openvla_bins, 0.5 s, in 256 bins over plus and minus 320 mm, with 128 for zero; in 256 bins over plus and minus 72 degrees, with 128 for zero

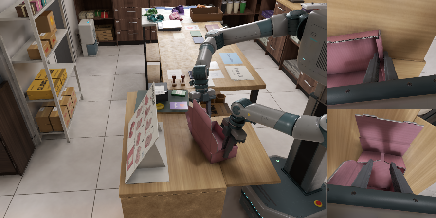R 210 65 1385, 11 94 31, 95 -20 26, 48. L 285 209 1243, -15 83 54, 33 56 -76, 13. Base. Camera 938, -1 -81 -58

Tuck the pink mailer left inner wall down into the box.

128 128 128 128 128 128 97 128 127 128 128 128 128 9 128 128 128
